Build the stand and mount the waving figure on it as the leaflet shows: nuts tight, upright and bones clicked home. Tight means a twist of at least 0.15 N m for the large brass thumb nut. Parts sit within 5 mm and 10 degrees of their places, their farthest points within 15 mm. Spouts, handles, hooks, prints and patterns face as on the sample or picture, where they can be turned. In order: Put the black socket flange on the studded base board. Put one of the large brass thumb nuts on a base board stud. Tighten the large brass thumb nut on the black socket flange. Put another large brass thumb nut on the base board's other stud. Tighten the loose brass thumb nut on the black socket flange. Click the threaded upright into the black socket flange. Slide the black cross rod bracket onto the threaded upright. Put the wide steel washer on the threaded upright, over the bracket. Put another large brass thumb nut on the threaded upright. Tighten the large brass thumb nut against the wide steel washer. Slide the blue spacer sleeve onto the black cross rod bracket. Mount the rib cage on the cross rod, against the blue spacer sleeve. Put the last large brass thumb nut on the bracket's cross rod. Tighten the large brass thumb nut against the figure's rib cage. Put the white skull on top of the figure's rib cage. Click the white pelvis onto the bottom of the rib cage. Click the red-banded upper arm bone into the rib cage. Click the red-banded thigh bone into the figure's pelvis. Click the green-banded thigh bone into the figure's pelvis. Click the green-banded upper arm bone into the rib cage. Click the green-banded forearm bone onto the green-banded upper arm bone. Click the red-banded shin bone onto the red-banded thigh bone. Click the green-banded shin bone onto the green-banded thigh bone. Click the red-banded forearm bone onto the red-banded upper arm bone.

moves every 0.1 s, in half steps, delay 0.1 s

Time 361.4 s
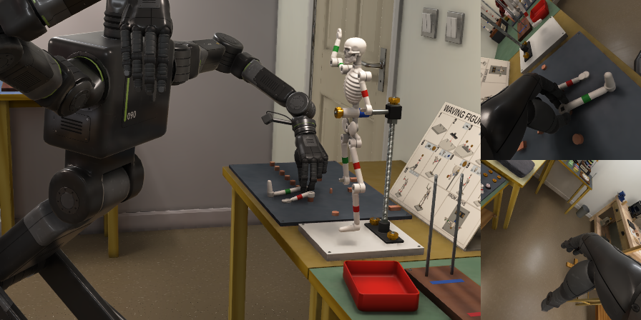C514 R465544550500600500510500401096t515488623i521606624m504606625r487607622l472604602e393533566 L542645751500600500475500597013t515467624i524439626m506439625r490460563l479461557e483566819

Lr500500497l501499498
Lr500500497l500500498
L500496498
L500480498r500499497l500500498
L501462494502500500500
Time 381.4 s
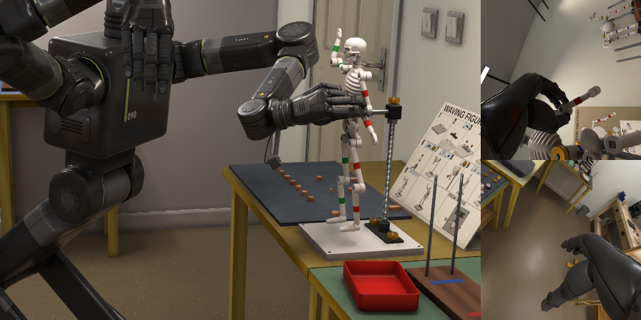C514 R465545550500600500510500401096t515488623i521606624m504606625r487607622l472604602e394533566 L560574652597501524478549585013t515467624i524440625m506439625r490457556l478458551e531549727

hold
hold
L496498501
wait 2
L500498498t503478492i498512496m500510496
L503498497t503477491m500511495
L505498495t503476491
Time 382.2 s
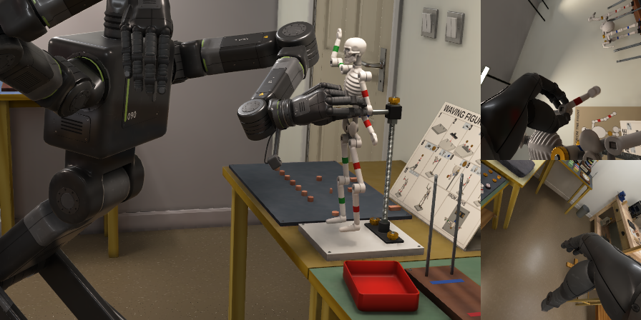C514 R465545550500600500510500401096t515488623i521606624m504606625r487607622l472604602e393533566 L560574651597501525478549585012t515467624i524441625m506439625r490457556l478458551e531549727

L507498494
hold
L505498497i498509496m500508496
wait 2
L507498496t504467486i498512496m499511496
L511498494t504466484i498512495m499511495
L513498493t504466485
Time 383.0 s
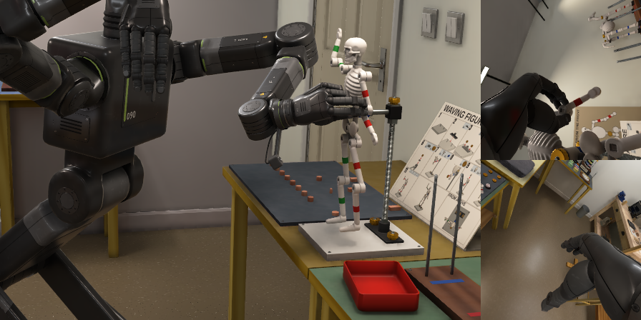C514 R465545550500600500510500401096t515488623i521606624m504606625r487607622l472604602e393533566 L560574651597501525478549584012t515469625i524443625m506441624r490457556l478458551e531550726

L515498493
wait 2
Li498511496m499511495
hold
Lt504462482i497512495m499512494
L515500495t504459480i497513494m500512494e497490497
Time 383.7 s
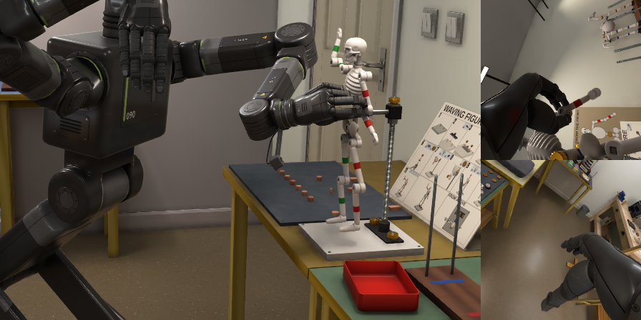C514 R464544550500600500510500401096t515488623i521606624m504606625r487607622l472604602e393533566 L561574650597501525478549584011t515470625i523445624m505443623r490457556l478458551e531550726

L517500492e497490495
L519500492t505459480i499514494m500513494e500500498
L519500492
L519500492
hold
